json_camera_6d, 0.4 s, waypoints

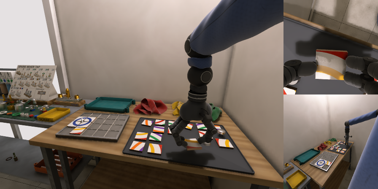R 194 188 514, 1 96 30, -100 3 -4, 46, tips 0 -35 159, 15 34 160, -15 34 160. Base. Camera 390, -1 -96 -29
{"arm": {"position": [0.194, 0.188, 0.514], "rotation": [0.050, 0.295, -0.954, -0.999, 0.028, -0.044], "gripper": 0.046, "thumb": [0.000, -0.035, 0.159], "index": [0.015, 0.034, 0.160], "middle": [-0.015, 0.034, 0.160]}, "base": [0.000, 0.000, 0.000]}

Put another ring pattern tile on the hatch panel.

{"arm": {"position": [0.064, 0.151, 0.562], "rotation": [0.434, 0.255, -0.864, -0.901, 0.141, -0.411], "gripper": 0.031, "thumb": [0.000, -0.031, 0.157], "index": [0.015, 0.031, 0.159], "middle": [-0.015, 0.031, 0.159]}, "base": [0.000, 0.000, 0.000]}
